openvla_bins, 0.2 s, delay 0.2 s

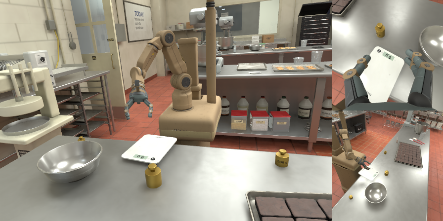R -108 18 873, 9 82 -56, -99 3 -12, 72, tips 0 -43 123, 10 43 124, -10 43 124. Camera 464, -8 -94 -33

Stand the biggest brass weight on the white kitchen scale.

138 153 104 128 126 122 195 128 128 128 128 128 128 128 128 128
